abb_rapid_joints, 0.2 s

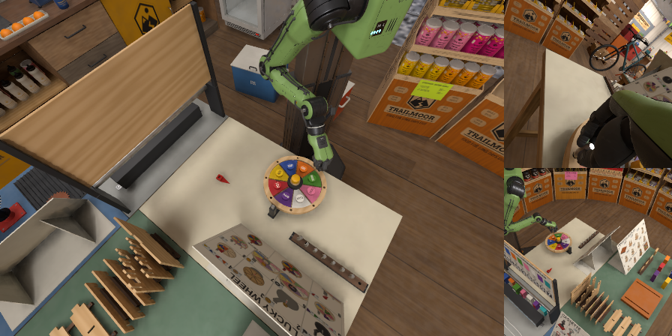R joints -35 13 138 -62 8, 304 -203 77, 7 -9 -99, 100 3 7, 4, tips 15 37 124, 24 54 125, 6 57 125, -10 43 56. Torso joints 829. Base. Camera 630 -526 849, -46 9 -89, 31 95 -6
MoveAbsJ [-34.8,12.9,137.9,-62.1,7.8], vmax, fine, tool0;
g_MoveTo 3.6;
Set_thumb [14.9,37.0,123.9];
Set_index [23.7,53.7,124.7];
Set_middle [6.5,57.5,125.3];
Set_ring [-9.9,42.7,56.2];
Set_torso [828.7];
Set_base [0.0,0.0,0.0];

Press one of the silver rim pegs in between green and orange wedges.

MoveAbsJ [-34.9,12.0,137.6,-61.8,6.9], vmax, fine, tool0;
g_MoveTo 0.0;
Set_thumb [15.0,48.3,120.4];
Set_index [22.7,50.1,123.6];
Set_middle [6.0,50.3,122.2];
Set_ring [-9.8,42.2,56.3];
